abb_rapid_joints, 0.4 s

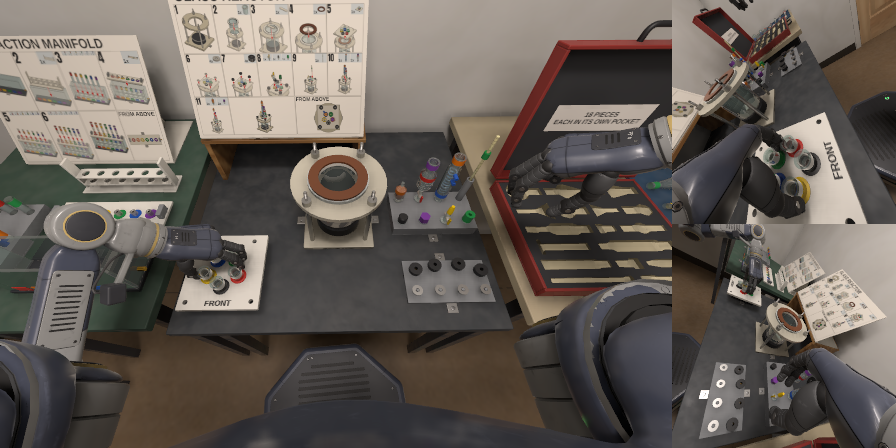R joints 91 72 -49 108 111 -105 -34, 322 -342 239, -1 0 -100, 56 83 0, 36, tips 15 22 124, 23 72 126, 6 72 125, -10 40 66, -22 39 60. L joints 87 41 -79 114 79 -96 -55, 341 227 47, 0 0 -100, -24 97 0, 76, tips 15 -3 125, 23 -93 126, 7 -94 125, -10 -42 56, -22 -41 51. Torso joints 497. Base. Camera 102 -6 569, 53 -4 -84, -8 -100 0
T_ROB_R: MoveAbsJ [91.2,72.2,-48.9,108.2,110.6,-105.4,-34.1], vmax, fine, tool0;
T_ROB_R: g_MoveTo 35.6;
T_ROB_R: Set_thumb [14.7,21.6,124.4];
T_ROB_R: Set_index [23.5,71.9,125.7];
T_ROB_R: Set_middle [6.2,72.4,125.1];
T_ROB_R: Set_ring [-10.0,40.1,66.1];
T_ROB_R: Set_little [-21.5,39.2,59.7];
T_ROB_L: MoveAbsJ [87.4,41.3,-78.6,114.1,78.9,-96.3,-55.4], vmax, fine, tool0;
T_ROB_L: g_MoveTo 75.8;
T_ROB_L: Set_thumb [15.0,-2.8,124.8];
T_ROB_L: Set_index [22.9,-93.1,125.8];
T_ROB_L: Set_middle [6.9,-94.1,125.3];
T_ROB_L: Set_ring [-9.7,-42.2,56.1];
T_ROB_L: Set_little [-21.9,-41.5,50.6];
Set_torso [496.7];
Set_base [0.0,0.0,0.0];

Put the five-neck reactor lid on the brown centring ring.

T_ROB_R: MoveAbsJ [91.3,71.9,-49.1,108.3,110.4,-105.4,-34.3], vmax, fine, tool0;
T_ROB_R: g_MoveTo 35.7;
T_ROB_R: Set_thumb [14.8,21.4,124.5];
T_ROB_R: Set_ring [-10.0,40.1,66.2];
T_ROB_R: Set_little [-21.3,39.3,59.8];
T_ROB_L: MoveAbsJ [71.4,55.7,-63.6,114.1,91.3,-97.9,-39.5], vmax, fine, tool0;
T_ROB_L: g_MoveTo 61.3;
T_ROB_L: Set_thumb [16.1,-30.8,123.1];
T_ROB_L: Set_index [23.1,-79.5,126.8];
T_ROB_L: Set_middle [5.7,-80.0,124.3];
T_ROB_L: Set_ring [-9.9,-41.6,56.5];
T_ROB_L: Set_little [-21.2,-40.7,51.0];
Set_torso [498.2];
